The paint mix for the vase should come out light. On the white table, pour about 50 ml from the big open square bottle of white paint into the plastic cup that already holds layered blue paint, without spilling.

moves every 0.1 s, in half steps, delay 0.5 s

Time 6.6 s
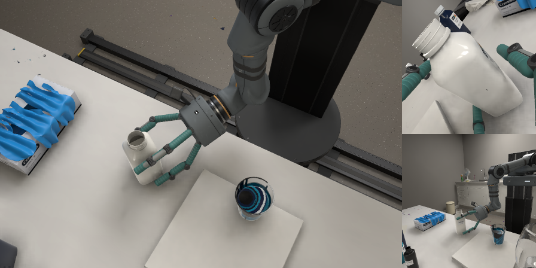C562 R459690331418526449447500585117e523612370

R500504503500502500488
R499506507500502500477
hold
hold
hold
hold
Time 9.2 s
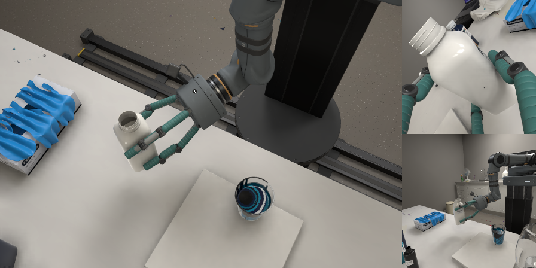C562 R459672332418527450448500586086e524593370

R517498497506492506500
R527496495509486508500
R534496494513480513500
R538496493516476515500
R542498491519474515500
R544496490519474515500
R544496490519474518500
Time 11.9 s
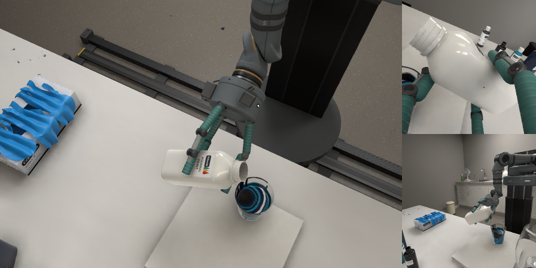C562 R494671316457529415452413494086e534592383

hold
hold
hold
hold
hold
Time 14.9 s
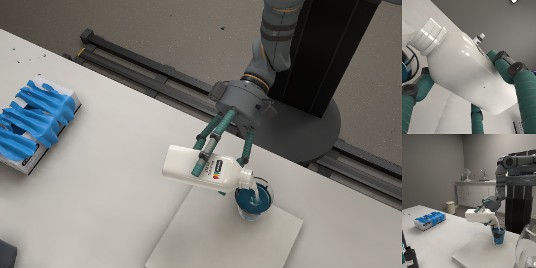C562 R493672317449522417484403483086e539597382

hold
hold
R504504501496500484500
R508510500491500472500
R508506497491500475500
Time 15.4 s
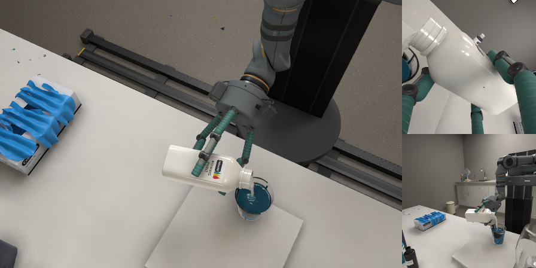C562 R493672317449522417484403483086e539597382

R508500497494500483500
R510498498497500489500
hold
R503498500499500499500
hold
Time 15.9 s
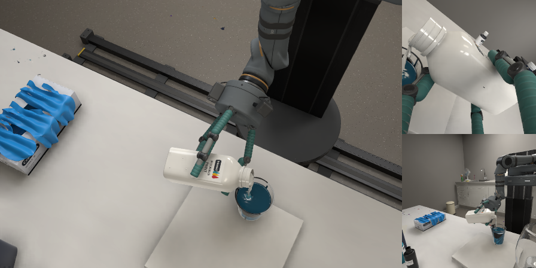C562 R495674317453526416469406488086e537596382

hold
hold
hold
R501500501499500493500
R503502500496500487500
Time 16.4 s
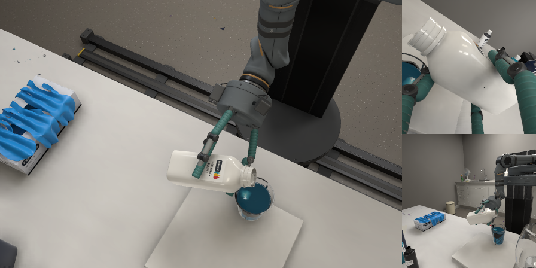C562 R496674316455527415464407490086e537595382

R500502503493502482500
R499502504490504473500
R496500507488506469500
R492498511487508470500e487496510
R486496514484514470500e490500510
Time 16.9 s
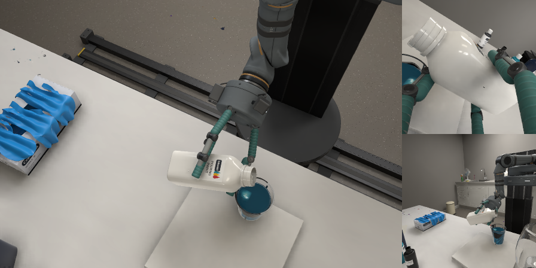C562 R496674316456528415459409491086e536595382

R482492516483516472500e489500506
R476492516483518475500e489498503
R472492517484520476500e490502502
R469490517483522478500e493500499
R466488517483522478500
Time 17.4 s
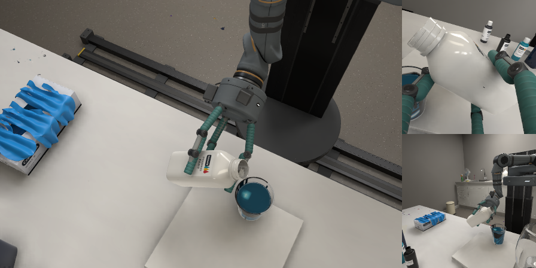C562 R494674319458530414435424506086e532594384

R465490519483524480500
R463490517483526480500
R462492516483526480500
R461492515481526482500
R459494513483526483500
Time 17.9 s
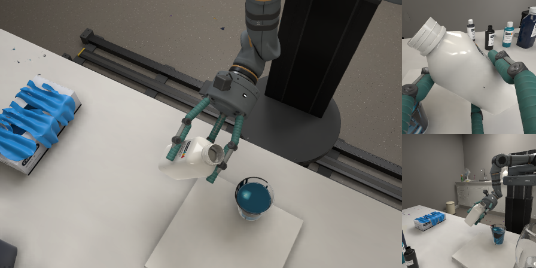C562 R488672323449527418423442528086e529594384

R459496513483526483500
R459500513481526485500
R462504513481526485500
R463506512484524485500
R465512510487522487500
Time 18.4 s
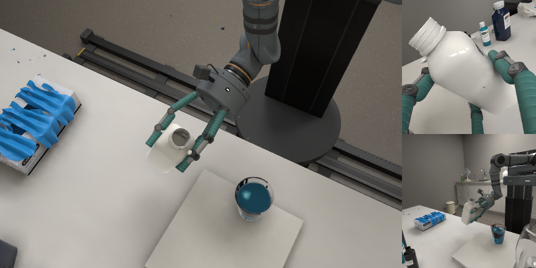C562 R476670328434525429425467558086e527593381

R466520509487522487500
R470528507487520490500
R477538506490516493500
R484548504494510494500
R492546503497506494500
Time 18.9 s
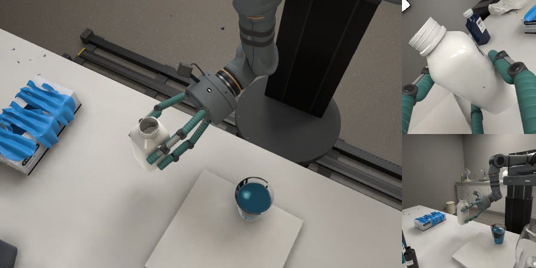C562 R465672331423524442438488578086e524595374

R499540501
R501534501
R503528500500500500500
R500518500e509520506
R500512500e509512506
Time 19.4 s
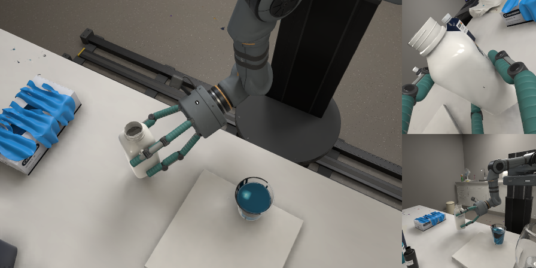C562 R459683332417526450448500586086e522606370

R501504501e500502503
hold
hold
hold
hold
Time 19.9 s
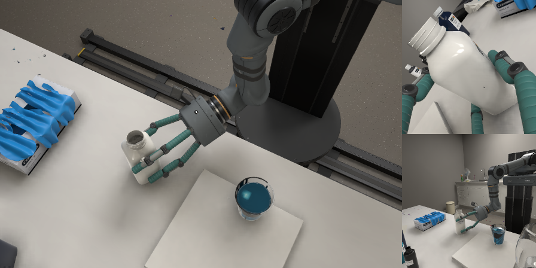C562 R459690332417526450448500586086e523612370

R500502500500500500514
hold
hold
hold
R503498503500500500505
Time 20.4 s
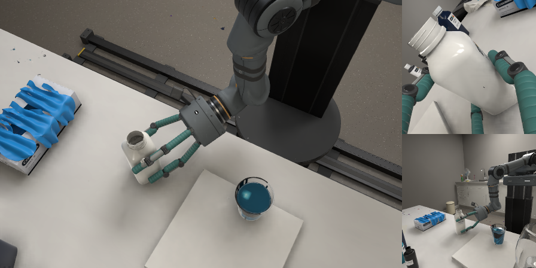C562 R459691332417526450448500586086e523613370

R507492504
R516484507500500500513
R530476512
R543470522
R555466532
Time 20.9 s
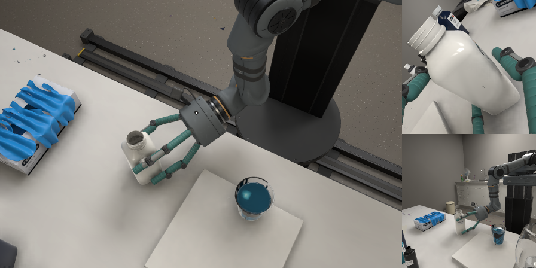C562 R459691332417526450448500586104e523613370

R563462539
R565460539
R561460538499500501511
R551462531
R538466524
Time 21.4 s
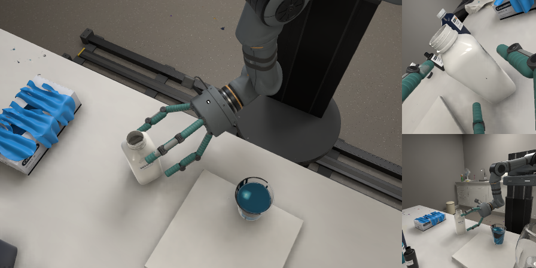C562 R469684337417527450448500586117e527606372

R526476517
R516484510
hold
hold
R500502500
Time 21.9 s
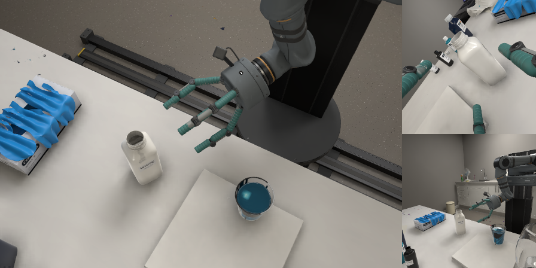C562 R484673346417526450448500586128e534597378

hold
hold
hold
hold
hold
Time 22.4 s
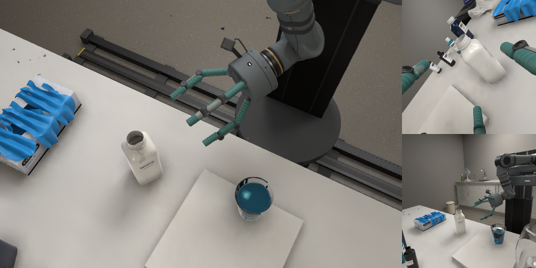C562 R486672348417526450448500586128e535595379

hold
hold
hold
hold
hold
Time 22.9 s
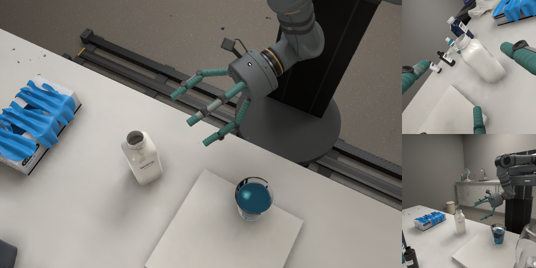C562 R486672348417526450448500586128e535595379

hold
hold
hold
hold
hold
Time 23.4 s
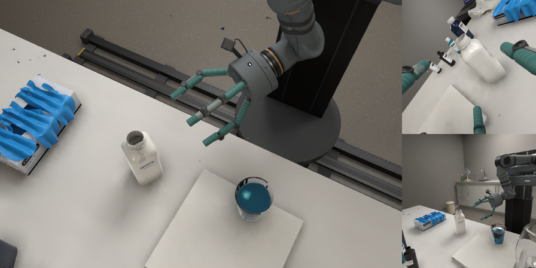C562 R486672348417526450448500586128e535595379

hold
hold
hold
hold
hold
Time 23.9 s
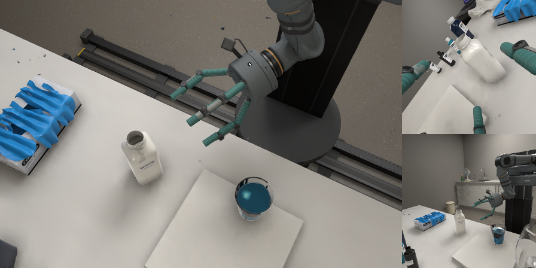C562 R486672348417526450448500586128e535595379

done
